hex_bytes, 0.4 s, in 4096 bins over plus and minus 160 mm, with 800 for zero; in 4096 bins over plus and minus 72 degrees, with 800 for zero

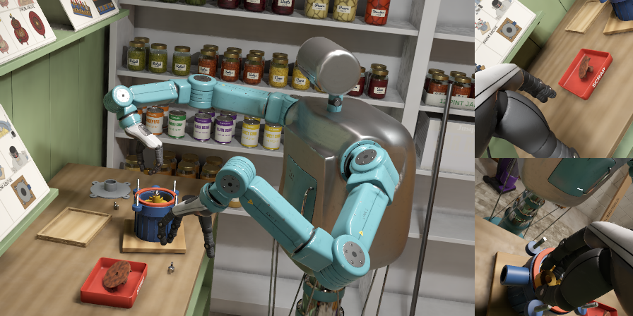R -198 704 1750, -1 100 -1, 91 0 -42, 17, tips 15 29 124, 24 63 126, 7 61 125. L -45 669 1237, 0 100 0, 89 0 -45, 95, tips 15 9 124, 21 -98 126, 4 -103 126. Base. Camera 1760, 3 35 94, 100 -9 0

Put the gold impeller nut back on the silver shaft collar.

6759CB7C47F58014DDF96800800800800800800800800800800800800800800800030800800800800800800800800800800800800
